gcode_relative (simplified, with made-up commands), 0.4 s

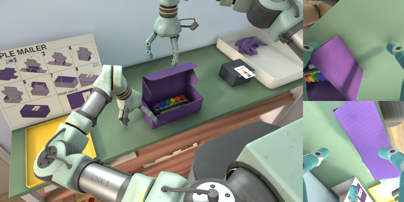R 574 19 247, -4 1 -100, -50 86 3, 100, tips 0 -58 146, 50 29 147, -51 29 146. L 504 161 49, 0 -37 -93, 0 93 -37, 132, tips 0 74 147, 64 -37 146, -65 -37 146. Base. Camera 22 337 665, 62 -29 -73, -42 -91 0

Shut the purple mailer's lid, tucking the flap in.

T1 G91 G1 X0.0 Y0.0 Z0.0 A0.0 B0.0 C0.0 S100.4
T2 G91 G1 X0.0 Y0.0 Z0.0 A0.0 B0.0 C0.0 S117.1
T2 M100 (index) -1.0 0.1 0.0
T2 M100 (middle) 2.1 0.0 0.1
